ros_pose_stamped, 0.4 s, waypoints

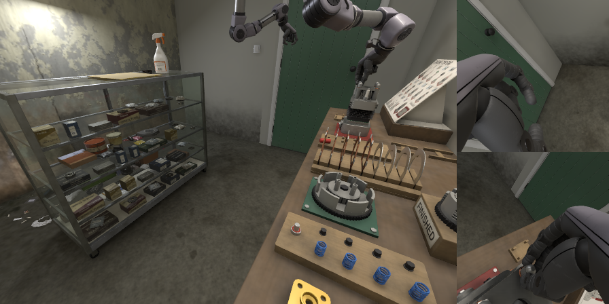R 403 -321 1031, 0 0 -100, 40 92 0, 5, tips 14 35 124, 21 58 125, 5 53 125, -11 40 62, -27 38 56. L 431 315 1196, 0 0 -100, -100 0 0, 13, tips 15 -27 109, 23 -66 110, 5 -43 74, -11 -40 66, -27 -37 59. Base. Camera -475 -995 1143, 30 84 -46, 94 -33 1
right_pose: {position: {x: 0.4028, y: -0.3210, z: 1.0315}, orientation: {x: -0.202, y: -0.979, z: 0.000, w: 0.002}}
right_gripper: {position: 0.0054}
right_thumb: {thumb_x: 0.0138, thumb_y: 0.0351, thumb_z: 0.1241}
right_index: {index_x: 0.0214, index_y: 0.0576, index_z: 0.1250}
right_middle: {middle_x: 0.0050, middle_y: 0.0534, middle_z: 0.1248}
right_ring: {ring_x: -0.0114, ring_y: 0.0401, ring_z: 0.0620}
right_little: {little_x: -0.0271, little_y: 0.0376, little_z: 0.0564}
left_pose: {position: {x: 0.4307, y: 0.3150, z: 1.1964}, orientation: {x: 0.708, y: -0.706, z: 0.000, w: 0.002}}
left_gripper: {position: 0.0130}
left_thumb: {thumb_x: 0.0153, thumb_y: -0.0268, thumb_z: 0.1086}
left_index: {index_x: 0.0227, index_y: -0.0664, index_z: 0.1097}
left_middle: {middle_x: 0.0050, middle_y: -0.0431, middle_z: 0.0738}
left_ring: {ring_x: -0.0113, ring_y: -0.0400, ring_z: 0.0657}
left_little: {little_x: -0.0270, little_y: -0.0375, little_z: 0.0593}
base: {forward: 0.0000, left: 0.0000, turn_left: 0.000}

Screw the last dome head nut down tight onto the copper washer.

right_pose: {position: {x: 0.4021, y: -0.3202, z: 1.0316}, orientation: {x: -0.519, y: -0.855, z: 0.002, w: 0.001}}
right_gripper: {position: 0.0000}
right_thumb: {thumb_x: 0.0176, thumb_y: 0.0568, thumb_z: 0.1160}
right_index: {index_x: 0.0204, index_y: 0.0465, index_z: 0.1205}
right_middle: {middle_x: 0.0050, middle_y: 0.0440, middle_z: 0.1202}
right_ring: {ring_x: -0.0114, ring_y: 0.0401, ring_z: 0.0584}
right_little: {little_x: -0.0271, little_y: 0.0381, little_z: 0.0534}
left_pose: {position: {x: 0.4306, y: 0.3154, z: 1.1960}, orientation: {x: 0.709, y: -0.705, z: -0.004, w: -0.001}}
left_gripper: {position: 0.0132}
left_thumb: {thumb_x: 0.0155, thumb_y: -0.0272, thumb_z: 0.1081}
left_index: {index_x: 0.0228, index_y: -0.0674, index_z: 0.1100}
left_middle: {middle_x: 0.0050, middle_y: -0.0433, middle_z: 0.0736}
left_ring: {ring_x: -0.0115, ring_y: -0.0401, ring_z: 0.0654}
left_little: {little_x: -0.0271, little_y: -0.0378, little_z: 0.0589}
base: {forward: -0.0001, left: -0.0003, turn_left: 0.000}
